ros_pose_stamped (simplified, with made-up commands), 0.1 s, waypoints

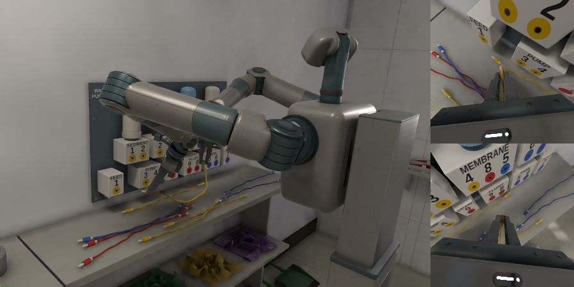R 553 -11 179, 41 -31 -86, -67 -74 -6, 14. L 601 220 96, 45 23 -86, 64 -76 13, 14. Camera -341 969 590, 63 -74 -25, -75 -66 6
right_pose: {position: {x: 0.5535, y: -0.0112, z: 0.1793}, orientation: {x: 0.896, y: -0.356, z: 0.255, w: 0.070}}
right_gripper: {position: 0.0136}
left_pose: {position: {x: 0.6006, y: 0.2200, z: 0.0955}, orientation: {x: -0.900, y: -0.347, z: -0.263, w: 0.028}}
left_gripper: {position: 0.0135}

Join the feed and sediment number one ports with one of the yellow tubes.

right_pose: {position: {x: 0.5777, y: 0.0825, z: 0.1951}, orientation: {x: 0.933, y: -0.242, z: 0.265, w: 0.027}}
right_gripper: {position: 0.0000}
left_pose: {position: {x: 0.6029, y: 0.2650, z: 0.0953}, orientation: {x: -0.934, y: -0.237, z: -0.268, w: -0.022}}
left_gripper: {position: 0.0000}
